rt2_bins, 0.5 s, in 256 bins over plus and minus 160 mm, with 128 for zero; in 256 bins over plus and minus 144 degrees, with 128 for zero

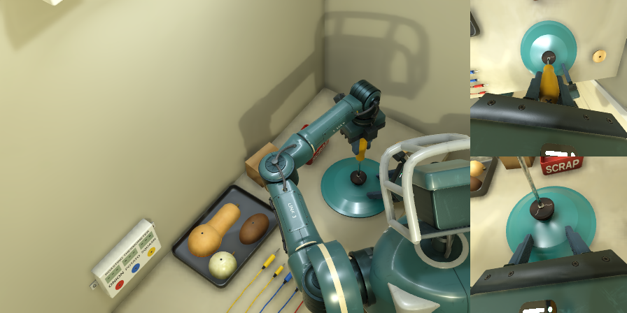R 465 -69 37, 51 56 -65, 73 -68 -1, 64. L 498 -28 197, 0 0 -100, 23 -97 0, 27. Base. Camera -491 410 1552, 62 -6 -78, -23 -97 -11

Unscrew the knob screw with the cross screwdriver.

0 128 128 128 128 128 128 105 131 126 127 128 128 181 255 128 128 128
